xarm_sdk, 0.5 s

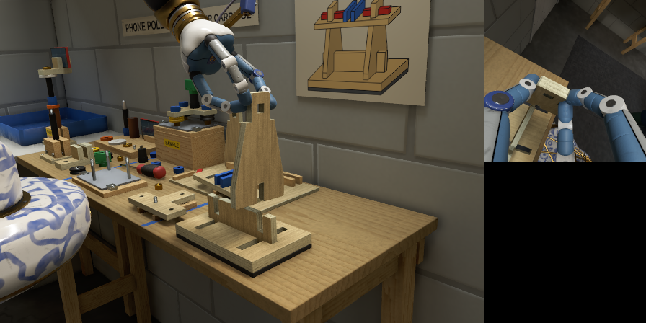R 406 -213 244, 7 -73 -68, -99 -10 1, 23, tips 0 -43 153, 8 4 144, -6 3 143. Base. Camera 35 -722 331, 56 78 -27, 81 -59 -5
arm.set_servo_cartesian([406.2, -213.2, 244.0, 179.0, -47.4, -83.5])
arm.set_gripper_position(137)
arm.move_thumb(0.0, -43.4, 153.4)
arm.move_index(7.6, 4.0, 144.1)
arm.move_middle(-5.5, 3.5, 142.9)
base.move(0.0, 0.0, 0.0)

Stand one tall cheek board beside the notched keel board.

arm.set_servo_cartesian([405.5, -214.5, 220.6, 183.3, -47.4, -85.9])
arm.set_gripper_position(50)
arm.move_thumb(0.0, -34.2, 152.7)
arm.move_index(3.3, 0.3, 141.3)
arm.move_middle(0.3, -3.2, 138.1)
